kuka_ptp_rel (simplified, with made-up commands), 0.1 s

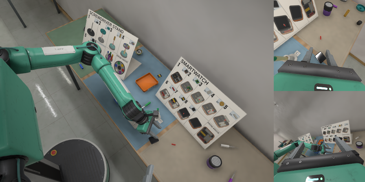R joints 25 41 33 120 -81 89 4, 493 -387 484, 62 76 -21, 67 -65 -37, 110. L joints 67 11 -93 89 -142 49 47, 620 -152 87, 47 -48 -74, -71 -70 1, 46. Torso joints 736. Base. Camera 389 -403 1021, 21 48 -85, 92 -40 1

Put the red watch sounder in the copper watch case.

L: PTP_REL {A1 -0.07, A2 -3.96, A3 0.56, A4 -6.06, A5 0.82, A6 0.19, A7 -0.34}
